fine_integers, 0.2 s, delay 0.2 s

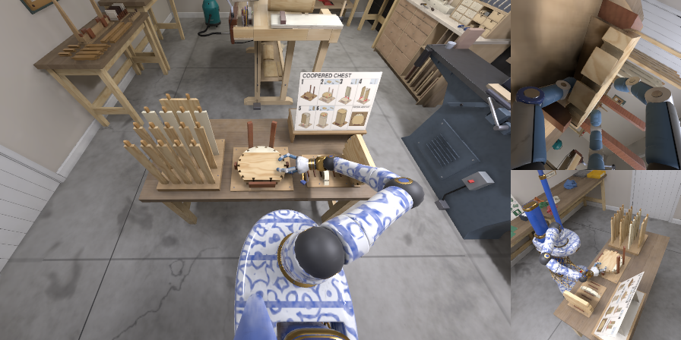R 514 13 35, 17 90 -40, 13 38 92, 59, tips 0 -38 147, 32 19 147, -32 19 146. Base. Head 0 58. Camera 9 151 808, 53 0 -85, 0 -100 0
51371,1317,3508,3209,25465,16819,5861,0,-3779,14691,3191,1872,14652,-3214,1857,14641,0,0,0,12,10125

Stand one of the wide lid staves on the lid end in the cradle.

51000,-614,3793,3209,25464,16821,5788,0,-3796,14686,3169,1872,14645,-3190,1830,14638,-2,1,2,17,10126
